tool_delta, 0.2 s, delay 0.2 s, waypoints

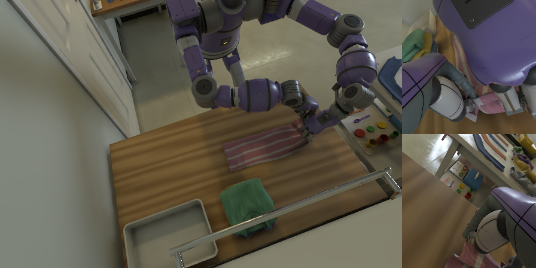R 327 812 530, -1 100 -5, 95 3 32, 0, tips 9 52 118, 17 52 123, 3 58 126, -13 52 122. L 339 814 442, 0 100 0, 94 0 35, 0, tips 14 -45 121, 24 -55 125, 4 -54 125, -13 -50 122. Base. Camera 872, -10 86 50, 99 11 0

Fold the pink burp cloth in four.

R501498495498501501500t509517491i502486494m501489495r500500500 L500498494500500500500t506476487i495519492m501509496r500500500 B501499500
